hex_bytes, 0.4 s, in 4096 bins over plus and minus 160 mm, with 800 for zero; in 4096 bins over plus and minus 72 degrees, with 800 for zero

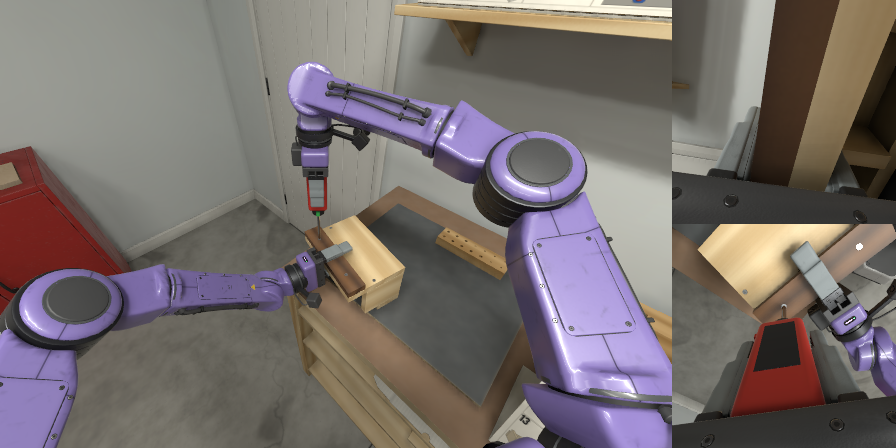R -40 352 478, -1 100 0, 3 0 -100, 46. L 25 513 442, 86 -3 50, 3 100 1, 40. Base. Head -15 43. Camera 657, 0 68 73, 100 0 0

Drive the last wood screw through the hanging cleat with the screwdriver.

85D8106577F380B81E9CD800800800800800800FFF800800800800800
